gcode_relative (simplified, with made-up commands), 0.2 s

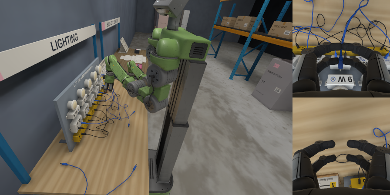R 271 -485 918, 0 0 -100, 18 98 0, 22, tips 18 -19 131, 18 19 131, -18 19 131, -18 -20 131. L 425 -156 1053, 11 1 -99, 0 100 1, 0, tips 19 6 130, 18 -6 130, -18 -12 129, -18 10 129. Base. Camera 189 811 1636, -6 -84 -54, -100 1 10

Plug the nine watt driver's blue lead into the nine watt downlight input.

T1 G91 G1 X0.0 Y0.0 Z0.0 A0.0 B0.0 C0.0 S22.3
T2 G91 G1 X34.6 Y-19.6 Z-7.5 A-0.1 B-0.9 C0.0 S0.0
T2 M100 (middle) 0.0 1.0 0.1
